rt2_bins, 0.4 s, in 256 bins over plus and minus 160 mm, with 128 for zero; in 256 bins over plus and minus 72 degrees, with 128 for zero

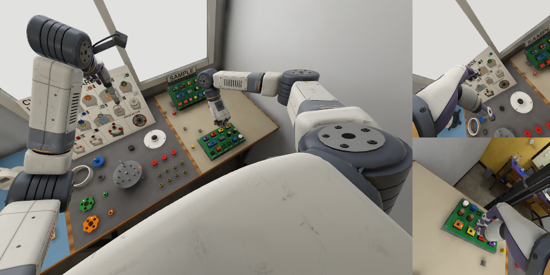R 443 -335 81, 0 0 -100, -100 4 0, 0, tips 15 43 124, 23 50 125, 6 50 125, -11 43 56, -22 42 51. L 609 17 335, 0 0 -100, -100 0 0, 96, tips 15 12 123, 21 -106 124, 4 -106 125, -13 -107 122, -28 -104 102. Base. Camera 108 -36 688, 44 -27 -86, -53 -85 0

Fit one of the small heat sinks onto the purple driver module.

0 128 128 129 128 128 128 255 126 121 131 129 132 130 129 132 130 128 128 129 128 127 129 128 128 128 128 128 128 0 128 128 128 128 128 128 128 128 128 128 128 128 128 128 128 128 128 128
